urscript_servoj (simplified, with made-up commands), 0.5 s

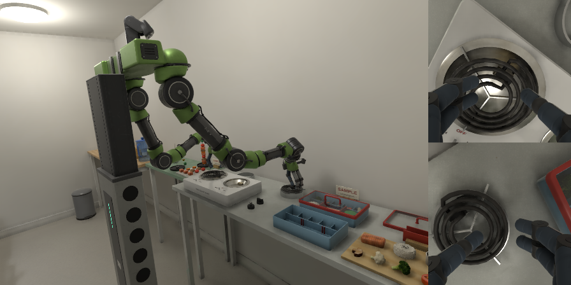R joints 16 31 65 35 -83 95, 685 -344 933, 12 -12 -99, -42 -91 6, 39, tips 0 -29 145, 12 27 146, -12 28 147. L joints 1 11 104 34 -92 127, 553 167 987, 0 0 -100, 50 -87 0, 51, tips 0 35 145, 12 -33 147, -12 -34 147. Torso joints 721. Base. Camera -403 -1064 1429, 60 78 -18, 78 -62 -9
right: servoj([0.2841, 0.5361, 1.1425, 0.6138, -1.4446, 1.6517])
right: rq_move(176)
right: set_thumb([0.000, -0.029, 0.145])
right: set_index([0.012, 0.027, 0.146])
right: set_middle([-0.012, 0.028, 0.147])
left: servoj([0.0202, 0.1897, 1.8138, 0.6019, -1.6085, 2.2146])
left: rq_move(152)
left: set_thumb([0.000, 0.035, 0.145])
left: set_index([0.012, -0.033, 0.147])
left: set_middle([-0.012, -0.034, 0.147])
set_torso([0.721])
set_base([0.000, 0.000, 0.0000])

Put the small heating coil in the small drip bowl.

right: servoj([0.2839, 0.5371, 1.1386, 0.6139, -1.4423, 1.6506])
right: rq_move(177)
right: set_middle([-0.012, 0.027, 0.146])
left: servoj([0.0205, 0.1908, 1.8119, 0.6022, -1.6086, 2.2144])
left: rq_move(148)
left: set_thumb([0.000, 0.036, 0.145])
left: set_index([0.012, -0.034, 0.147])
left: set_middle([-0.012, -0.035, 0.147])
